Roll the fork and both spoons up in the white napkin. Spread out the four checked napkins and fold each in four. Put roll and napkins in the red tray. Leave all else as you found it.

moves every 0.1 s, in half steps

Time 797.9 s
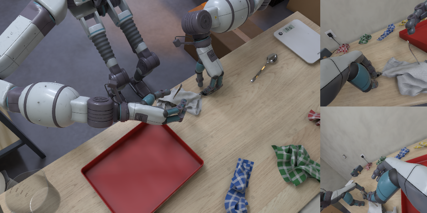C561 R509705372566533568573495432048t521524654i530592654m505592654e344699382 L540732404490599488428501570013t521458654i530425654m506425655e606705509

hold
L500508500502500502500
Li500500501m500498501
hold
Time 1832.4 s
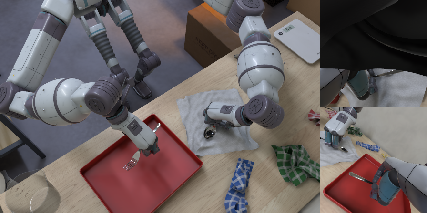C561 R483721334500600500574500433000t524546633i528566635m509555583e366719377 L549735363500600500590500456000t523457633i527429634m509445585e577687456

Li499495501
Lm500500505
Lm500500505
Lt500499500m500500503
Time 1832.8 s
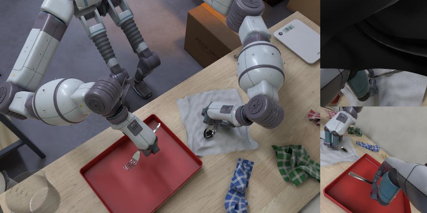C561 R484720334500600500574500433000t524546633i528566635m509555583e366718377 L549735363500600500590500456005t524460633i526424635m509446591e577687456

Lm500500502
hold
Lt500501500i500499500
L500492500t500502500
L500482500
L500474500
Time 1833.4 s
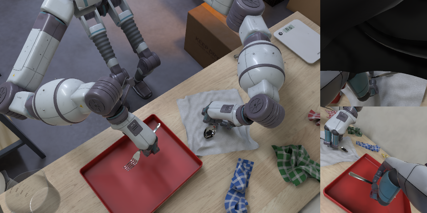C561 R484721334500600500574500433000t524546633i528566635m509555583e366719377 L549734363500600500590500456006t524461633i526423635m509446593e577686456

L500470500
L500472500
L500474500
L502480502500498500500
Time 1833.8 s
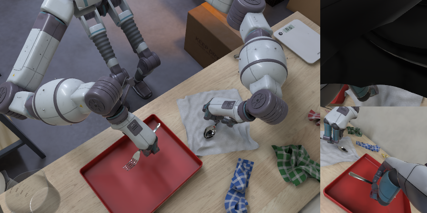C561 R483720334500600500574500433000t524546633i528566635m509555583e366719377 L549728363500600500590500456006t524461633i526423635m509446593e577684456

L505482507500494500500e513486513
L511482515500488500500
L514482523500482500500
L517484532500478500500
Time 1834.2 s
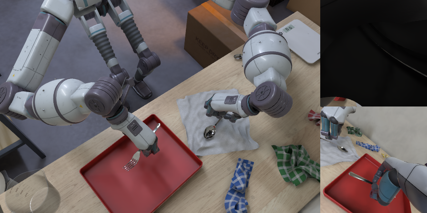C561 R483721334500600500574500433000t524546633i528566635m509555583e366719377 L551724366501600500593499464006t524461633i526423635m509446593e582682461

L523484536500474500500
L526484541500470502500
L528484543500466502500e554502569
L530486547500464502500e555498579
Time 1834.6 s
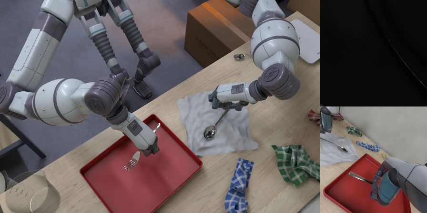C561 R484721334500600500574500433000t524546633i528566635m509555583e365719377 L556721374501600501599499484006t524461633i526423635m509446593e592683474

L530486549500462502500e553498581
L531488551500460502500e552502591
L531490553500460502500e548502591
L531492553500462502500e542500588
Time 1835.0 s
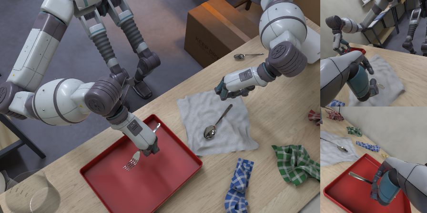C561 R484721334500600500574500433000t524546633i528566635m509555583e365719377 L562718385501600501599499513006t524461633i526423635m509446593e603682492

L529492551500462502500
L528494547500464502500
L526496545498466500500
L524498542498468500500
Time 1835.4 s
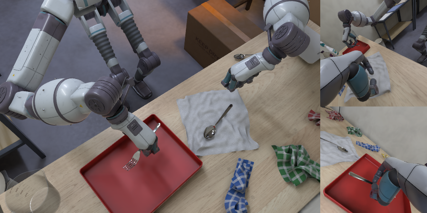C561 R483720334500600500574500433000t524546633i528566635m509555583e365719377 L568717395501600501592499539006t524461633i526423635m509446593e610682509

L522498540500468502500e519494576
L520500540500468502500
L520500540500470500500
L520500540500470500500
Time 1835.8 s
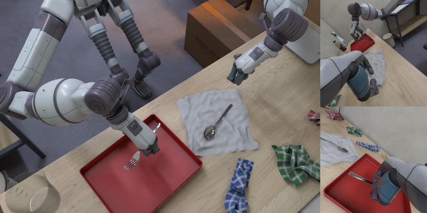C561 R484720334500600500574500433000t524546633i528566635m509555583e365719377 L572717402501600501582499557006t524461633i526423635m509446593e613681524

L521500538500470500500
L521500538500468500500
L521500538498468500500e504490567
L520500540498468500500e502488566
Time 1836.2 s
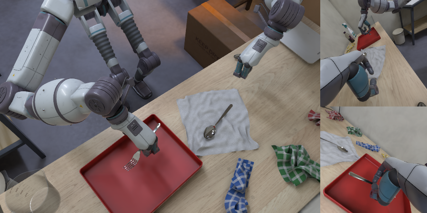C561 R484721334500600500574500433000t524546633i528566635m509555583e365718377 L577717411501600501565499576006t524461633i526423635m509446593e615680538

L518502540500470500500e502492566
L518504540500470500500e500498564
L519502538500470500500e497494558
L519500538500470500500
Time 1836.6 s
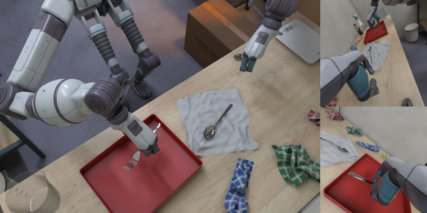C561 R484721334500600500574500433000t524546633i528566635m509555583e366718377 L581717419501600501549499587006t524461633i526423635m509446593e615678551

L516502540500470500500
L516504540500470500500
L517504538498472500500
L517504538500472500500
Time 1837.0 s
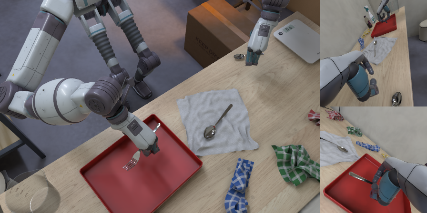C561 R483721334500600500574500433000t524546633i528566635m509555583e365718377 L585718428501600500526499597006t524461633i526423635m509446593e613678563

L515504538500472500500
L515504536500474500500
L517508538500474500500
L516514540500474500500
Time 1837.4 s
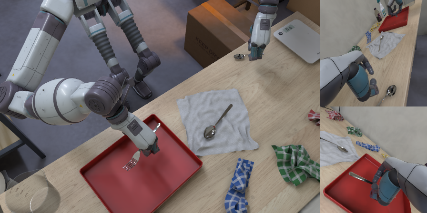C561 R483721334500600500574500433000t524546633i528566635m509555583e365718377 L588719435500600500506499600006t524461633i526423635m509446593e611678573

L514520542500474500500
L514528542500474498500
L512532539500476498500
L509528533500480500500
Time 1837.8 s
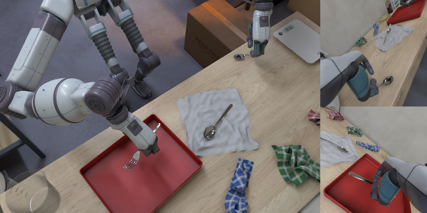C561 R483720334500600500574500433000t524546633i528566635m509555583e365718377 L591725444501600500487500599006t524461633i526423635m509446593e608679583

L508522525500484500500
L505514515
hold
hold
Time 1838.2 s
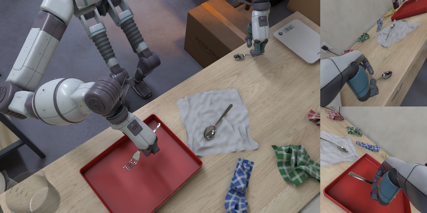C561 R483720334500600500574500433000t524546633i528566635m509555583e365718377 L592728448500600500480500598006t524461633i526423635m509446593e607680587

hold
R511496507500498500500
R527492515500496500500
R540490520500496500500
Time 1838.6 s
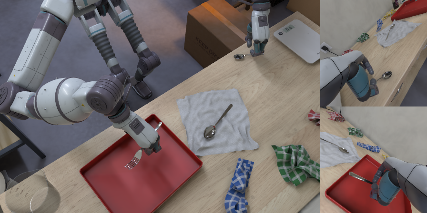C561 R486720336500600500575500434000t524546633i528566635m509555583e368718376 L592728447501600500480500598006t524461633i526423635m509446593e607680587

R548490523500496500500
R554488525500494500500
R557488530500492500500
R561488532500492500500
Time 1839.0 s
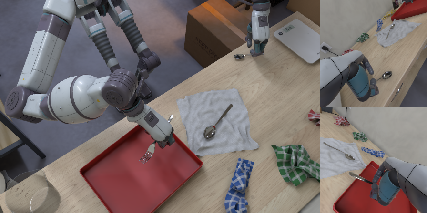C561 R497718341500600500578500437000t524546633i528566635m509555583e379720373 L592728447501600500480500598006t524461633i526423635m509446593e607680586

R563490532500494500500
R563492532500496500500
R563494532500496500500
R561496532498496500500
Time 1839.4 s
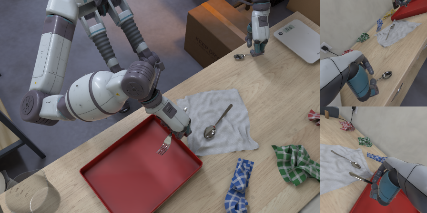C561 R510716348500600501580501440000t524546633i528566635m509555583e392721371 L592728447501600500480500598006t524461633i526423635m509446593e607680586

R557500530498496500500
R557502530
R561504532500498498500
R565508532
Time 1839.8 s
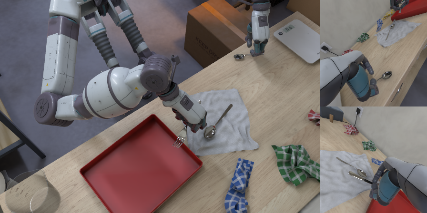C561 R523716354500600500581500442000t524546633i528567635m509555583e404722370 L592728447501600500480500598006t524461633i526423635m509446593e607680586

R565512532500498500500e558504497 L500500500
R565514534500498500500e558502499 Le500496498
R565514534
R561512530500498498500
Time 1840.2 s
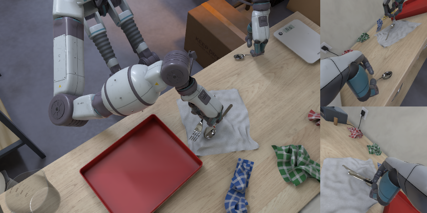C561 R537719361500600500582500443000t524546633i528567635m509555583e417723370 L592727447501600500480500598006t524461633i526423635m509446593e607679586

R555514529
R550512525498498500500
R546512522
R536510519
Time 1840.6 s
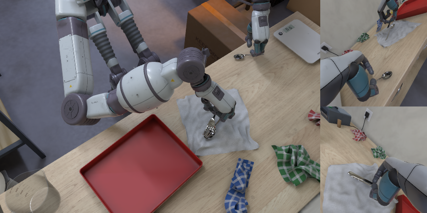C561 R548722366499600500583501444000t524546633i528567635m509555583e427724372 L592728447501600500480500598006t524461633i526423635m509446593e607679586

R527510515
R513506507
R504502502
hold
hold
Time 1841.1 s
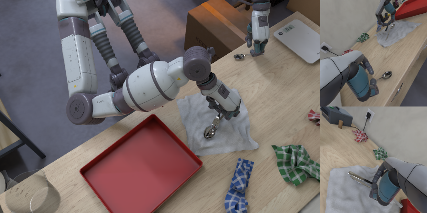C561 R552723368500600500583500444000t524546633i528567635m509555583e430725373 L592728447501600500480500598006t524461633i526423635m509446593e607679586

hold
hold
R500500498
hold
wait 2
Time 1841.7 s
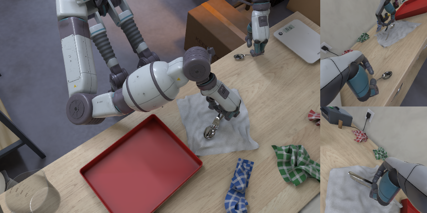C561 R552723368500600500583500444000t524546633i528567635m509555583e430725373 L592728447501600500480500598006t524461633i526423635m509446593e607679587

R500504498500506500500 L498504498
R502510496500512500500 L496510498
R502518496500516500500 L496516498
R503520494500518500500 L496520498
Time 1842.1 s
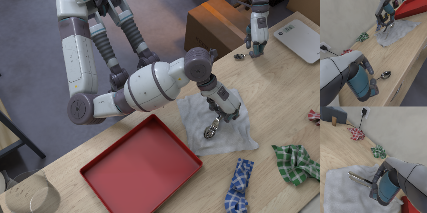C561 R552726367500600500578500437000t524546633i528567635m509555583e431726373 L592730447501600500480500598006t524461633i526423635m509446593e607680586

R502520496500518500500 L496520498
R502518496500516500500 L496518498
R502518498e498504502 L498516498
R500518500e494502499 L498514498
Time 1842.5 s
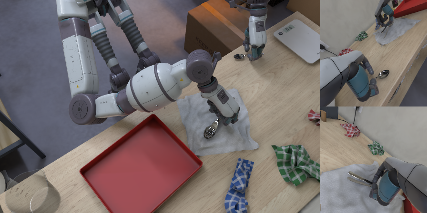C561 R552730366500600500572500430000t524546633i528567635m509555583e432728374 L591734446501600500480500598006t524461633i526423635m509446593e607681586

R500516500 L498512500
R500516500 L500512500
R500512500 L502510500
R500510500 L500508500
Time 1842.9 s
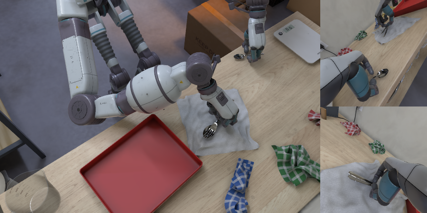C561 R552732366500600500572500430000t524546633i528567635m509555583e431729374 L591736446500600500480500598006t524461633i526423635m509446593e607681585

R500504500
hold
hold
Ri500498500
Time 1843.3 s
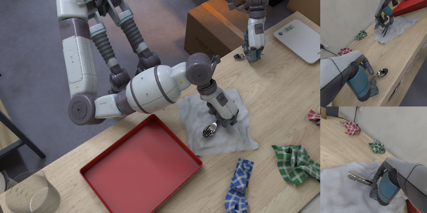C561 R552733366500600500572500430000t524546633i528567635m509555583e430729375 L591736446501600500480500598006t524461633i526423635m509446593e607681585

Rt500501499i500499500
Rt500499500i500501500
hold
Rt500499500
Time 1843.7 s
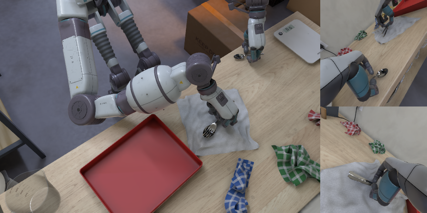C561 R552733366500600500572500430000t524546633i527568636m509555583e430729375 L591736446501600500480500598006t524461633i526423635m509446593e607681585

Rt500498500i500502500
Rt500496500i499503500
Rt500494500i499508500m500499504
Rt500496500m500500507
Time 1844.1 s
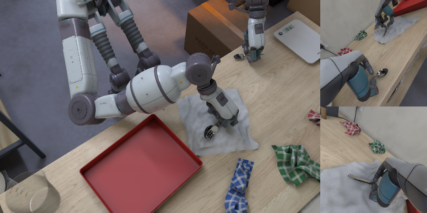C561 R552733366500600500572500430003t524541633i527573636m509554585e430729375 L591736446501600500480500598006t524461633i526423635m509446593e607681585

Rt500499500m500500507
Rm500500505
Rm500500503
Rm500500502
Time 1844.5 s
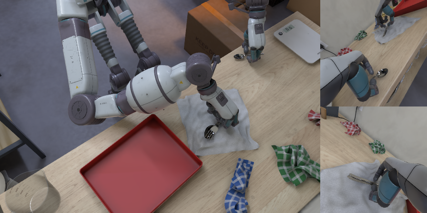C561 R552733366500600500572500430004t524541633i526576636m509554592e430729375 L591736446501600500480500598006t524461633i526423635m509446593e607681585

hold
hold
R500490500m500500501
R500480500
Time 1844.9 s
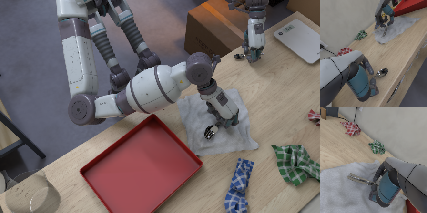C561 R552732366500600500572500430004t524541633i527576636m509554593e431729375 L591736446501600500480500598006t524461633i526423635m509446593e607681585

R500470500
R500466500
R498464500
R494466499
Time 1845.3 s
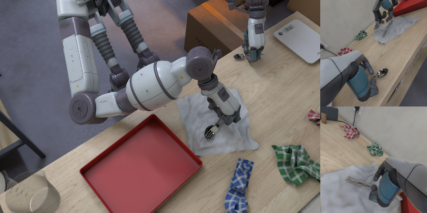C561 R552726366500600500572500430004t524541633i527576636m509554593e432726374 L591736446501600500480500598006t524461633i526423635m509446593e607681585

R482466498
R468466495500498500500
R451466489500496500500
R437466486500496500500e449484485
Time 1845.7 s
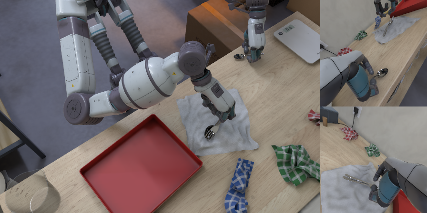C561 R544717365500600500573500432004t524541633i527576636m509554593e429723372 L591736446500600500480500598006t524461633i526423635m509446593e607681585

R429468487502494500500e439484484
R423470487502494502500
R421474487500492502500
R423476489500492500500
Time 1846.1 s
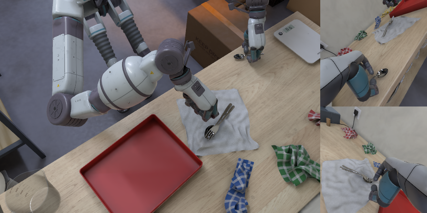C561 R528711362500600499576499435004t524541633i527576636m509554593e415721369 L591736446500600500480500598006t524461633i526423635m509446593e607682586

R430480493502494500500
R436484496502494502500
R436488498502492502500
R436492500500492502500
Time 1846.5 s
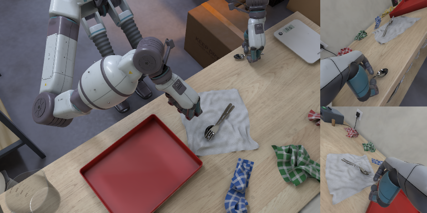C561 R514708362500600500580500439004t524541633i527576636m509554593e402720369 L591736446500600500480500598006t524461633i526423635m509446593e607682586

R436492502500492500500
R441492505502492500500
R451496505502494500500
R466498503502496502500
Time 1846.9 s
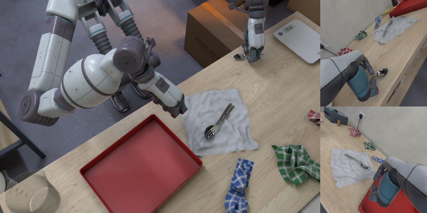C561 R504707363501600500582499443004t524541633i527576636m509554593e390720370 L591736446501600500480500598006t524461633i526423635m509446593e607682586

R482498502
hold
hold
R500500498500500500500
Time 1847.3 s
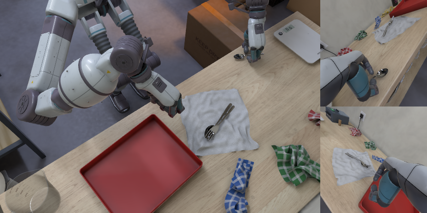C561 R501707363500600500583500444004t524541633i527576636m509554593e388720371 L591736446501600500480500598006t524461633i526423635m509446593e607682585

hold
hold
L500502500
hold
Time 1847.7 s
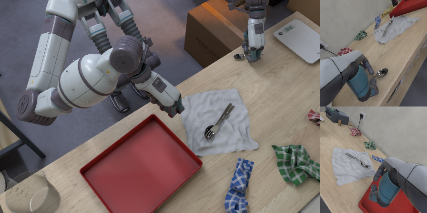C561 R501707363500600500583500444004t524541633i527576636m509554593e387720371 L591736446501600500480500598006t524461633i526423635m509446593e607682585

L500504500
hold
L500502500
L500502500
hold
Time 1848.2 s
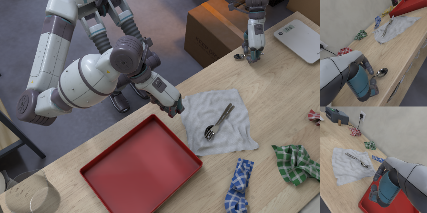C561 R501707363500600500583500444004t524541633i527576636m509554593e387720371 L591737446501600500480500598006t524461633i526423635m509446593e607682585

hold
hold
Lt500496500i500504500
Lt500494500i501505500
Li501505500
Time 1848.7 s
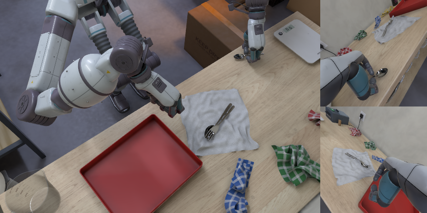C561 R501707363500600500583500444004t524541633i527576636m509554593e387720371 L591737446501600500480500598000t524457633i527427636m509446593e607682585

Lt500497500i501505500
Lt500498500i500505500
Lt500497500i500505500
Lt500497500i500504500
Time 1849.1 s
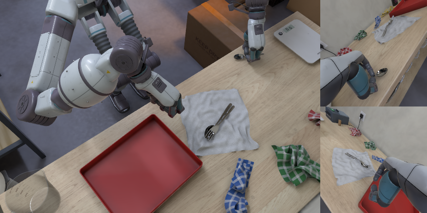C561 R501707363500600500583500444004t524541633i527576636m509554593e387720371 L591737446501600500480500598000t524454633i527432636m509446593e607682585

L500502500t500500499i500501499
Lt501498498i501502498m500500498
Lt501497498i501503497m500501496
hold
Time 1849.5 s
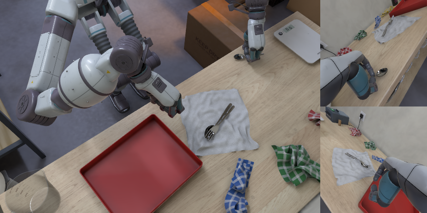C561 R501707363500600500583500444004t524541633i527576636m509554593e387720371 L591737446501600500480500598000t524454632i528433635m509446590e607682585

L500502500i500504499m500500496
Lt500497499i500503499m500500496
Lm500500496
Lm500500496
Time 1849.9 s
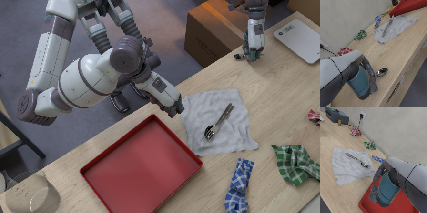C561 R501707363500600500583500444004t524541633i527576636m509554593e387720371 L591737446501600500480500598000t524454633i528433635m509446585e607682585

Lm500500496
hold
Lm500500497
hold
Lm500499498
hold
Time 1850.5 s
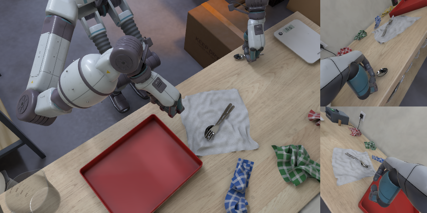C561 R501707363500600500583500444004t524541633i527576636m509554593e387720371 L591737446501600500480500598000t524454633i528433635m509445579e607682585

hold
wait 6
L500498500
L500494500
L500490500
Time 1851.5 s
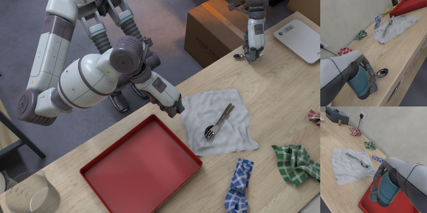C561 R501707363500600500583500444004t524541633i527576636m509554593e387720371 L591737446500600500480500598000t524453632i528434635m509445579e607682585

L500486500
L500482500m500499501
L500480500i500502500m500500502
L500480498
